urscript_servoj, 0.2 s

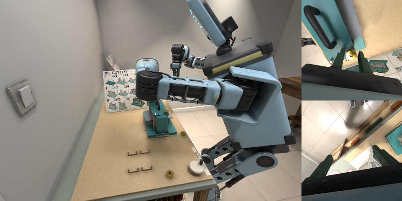R joints 107 46 -57 127 -79 115 -98, 383 -202 1041, 0 0 -100, 0 100 0, 110. L joints 125 24 -92 98 98 -90 -20, 487 74 979, -1 1 -100, 100 -8 -1, 35. Torso joints 408. Base. Camera 188 816 1359, 33 -84 -43, -93 -36 -3
servoj([1.8734, 0.7960, -1.0002, 2.2111, -1.3797, 1.9993, -1.7164]) # right
rq_move(0) # right
servoj([2.1760, 0.4183, -1.6117, 1.7143, 1.7080, -1.5784, -0.3563]) # left
rq_move(174) # left
set_torso([0.408])
set_base([0.000, 0.000, 0.0000])

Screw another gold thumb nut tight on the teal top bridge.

servoj([1.8701, 0.7970, -1.0018, 2.2118, -1.3823, 1.9974, -1.7178]) # right
servoj([2.1966, 0.4177, -1.6418, 1.7217, 1.7201, -1.5502, 0.1532]) # left
set_torso([0.409])
set_base([0.000, 0.000, -0.0004])
